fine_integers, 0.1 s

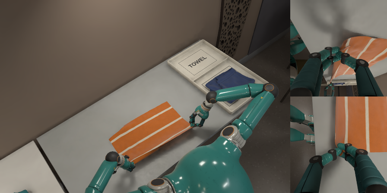R 355 -226 886, 8 44 -89, 100 0 9, 0, tips 0 -1 142, 12 4 145, -12 4 145. L 374 231 879, 9 -39 -91, 100 8 6, 0, tips 0 1 141, 12 -5 145, -12 -1 143. Base. Camera -329 495 2367, 55 -32 -77, -57 -82 -7
35483,-22554,88628,-19751,-20244,-5602,0,0,-74,14178,1151,429,14528,-1152,444,14520,37445,23147,87898,19017,20264,-3314,0,0,112,14101,1151,-521,14490,-1152,-122,14305,0,0,0

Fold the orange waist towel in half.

35297,-22577,88720,-19770,-20257,-5636,0,0,1645,12939,1151,-1240,13637,-1151,-1148,13663,37295,23153,87980,19006,20246,-3270,0,0,-1434,13116,1151,1179,13591,-1151,1035,13679,-3449,0,0
